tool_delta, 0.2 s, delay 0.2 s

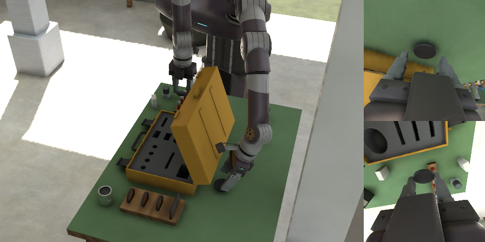R 1 1040 1438, 0 100 1, -93 -1 36, 44. L 144 1134 1064, -40 92 3, -7 0 -100, 71. Base. Camera 1177, 0 64 77, 100 0 0

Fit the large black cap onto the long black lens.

R500500500500500500493 L499499508499500499500 B500500500
